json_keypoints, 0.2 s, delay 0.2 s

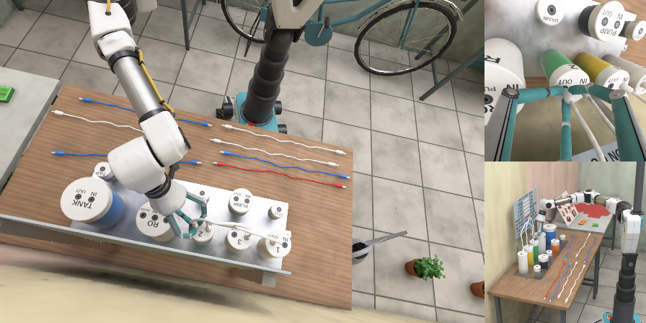R 697 -382 185, 28 31 -91, 58 70 42, 11, tips 0 -9 197, 9 8 198, -12 9 199. Base. Camera 808 -358 909, -36 17 -92, 13 98 13
{"arm": {"points": [663.5, -419.4, 294.6, 688.1, -393.2, 179.1, 705.9, -371.8, 191.8], "thumb": [0.0, -8.6, 197.5], "index": [8.6, 7.7, 198.1], "middle": [-12.2, 8.8, 198.9]}, "base": [0.0, 0.0, 0.000]}

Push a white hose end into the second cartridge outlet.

{"arm": {"points": [663.7, -418.7, 294.8, 686.7, -394.4, 178.2, 707.8, -369.1, 193.2], "thumb": [0.0, -11.8, 197.6], "index": [11.8, 9.4, 198.4], "middle": [-13.9, 10.3, 199.1]}, "base": [0.1, -0.1, 0.000]}
